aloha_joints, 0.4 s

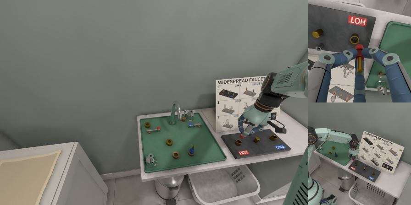R joints 38 13 101 7 60 -111, 359 -276 128, 0 1 -100, 35 94 1, 8, tips 0 -12 146, 11 6 147, -10 6 146. Torso joints 235. Base. Camera 60 196 604, 77 -12 -63, -16 -99 0
[0.663, 0.224, 1.755, 0.126, 1.043, -1.937, 0.06, 0.000, -0.012, 0.146, 0.011, 0.006, 0.147, -0.010, 0.006, 0.146, 0.235, 0.000, 0.000, 0.000]

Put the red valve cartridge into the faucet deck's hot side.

[0.676, 0.250, 1.750, 0.123, 1.018, -1.950, 0.12, 0.000, 0.010, 0.132, -0.017, -0.010, 0.124, 0.017, -0.009, 0.125, 0.235, 0.000, 0.000, 0.000]
